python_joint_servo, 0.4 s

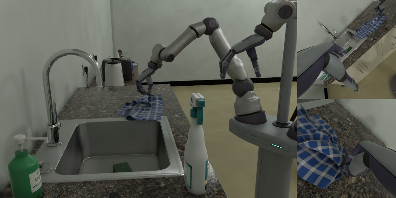R joints 27 11 109 -41 27 33, 423 -549 944, -12 9 -99, 83 -54 -15, 0, tips 16 40 136, 23 54 138, 6 54 137, -12 54 131. L joints -35 9 91 -11 55 -9, 439 85 1158, 0 0 -100, -72 69 0, 106, tips 17 12 136, 28 -115 137, 5 -116 138, -18 -116 134. Camera 1336 766 1387, -55 -78 -28, -81 58 -3
right.servo_j([0.477, 0.185, 1.898, -0.714, 0.474, 0.578])
right.gripper.move(0.000)
right.move_thumb(0.016, 0.040, 0.136)
right.move_index(0.023, 0.054, 0.138)
right.move_middle(0.006, 0.054, 0.137)
right.move_ring(-0.012, 0.054, 0.131)
left.servo_j([-0.610, 0.158, 1.587, -0.185, 0.964, -0.159])
left.gripper.move(0.106)
left.move_thumb(0.017, 0.012, 0.136)
left.move_index(0.028, -0.115, 0.137)
left.move_middle(0.005, -0.116, 0.138)
left.move_ring(-0.018, -0.116, 0.134)

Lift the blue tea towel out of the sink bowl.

right.servo_j([0.669, 0.185, 1.771, -0.393, 0.504, 0.120])
right.move_thumb(0.021, 0.075, 0.119)
right.move_index(0.021, 0.031, 0.126)
right.move_middle(0.005, 0.044, 0.131)
right.move_ring(-0.013, 0.054, 0.132)
left.servo_j([-0.610, 0.158, 1.587, -0.186, 0.965, -0.158])
